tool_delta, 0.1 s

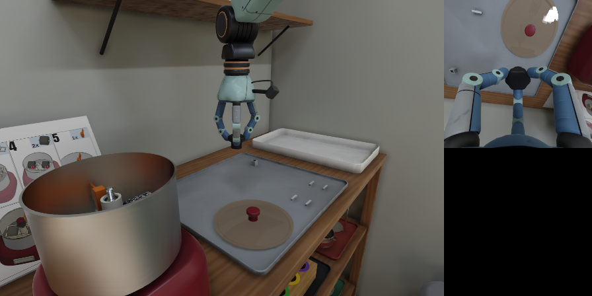R 32 174 587, -1 100 1, -89 0 -45, 36, tips 0 -27 146, 23 13 146, -22 13 146. Base. Camera 385, -1 33 95, 100 2 0

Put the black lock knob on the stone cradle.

R519536482499501481485t500511496i487492494m514492494 B500500500
